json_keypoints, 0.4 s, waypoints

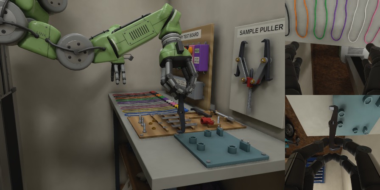R 446 -290 153, -2 -51 -86, 100 -7 2, 6, tips 18 -12 147, 18 10 147, -18 5 146, -18 -7 146. L 393 355 119, 0 0 -100, 0 -100 0, 126, tips 18 74 147, 18 -74 147, -18 -74 147, -18 74 147. Base. Camera 153 -828 259, 30 94 -18, 95 -31 -1
{"right": {"points": [448.2, -228.9, 256.6, 432.8, -289.5, 153.3, 458.7, -291.2, 153.7], "thumb": [18.5, -11.9, 146.6], "index": [18.4, 10.0, 146.8], "middle": [-18.4, 4.6, 145.9], "ring": [-18.4, -6.9, 145.6]}, "left": {"points": [393.6, 355.4, 238.6, 393.2, 282.3, 118.7, 393.2, 428.4, 118.6], "thumb": [18.4, 74.0, 146.6], "index": [18.4, -74.1, 146.5], "middle": [-18.4, -74.1, 146.5], "ring": [-18.4, 74.1, 146.5]}, "base": [0.0, 0.0, 0.000]}

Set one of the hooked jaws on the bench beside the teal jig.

{"right": {"points": [394.0, -279.7, 230.1, 378.7, -359.3, 141.0, 398.7, -360.6, 141.0], "thumb": [18.4, -3.7, 143.3], "index": [18.4, -2.1, 141.3], "middle": [-18.4, -4.7, 141.7], "ring": [-18.4, 2.1, 141.5]}, "left": {"points": [393.5, 355.3, 238.6, 393.4, 282.4, 118.6, 393.4, 428.5, 118.7]}, "base": [0.0, 0.1, 0.000]}
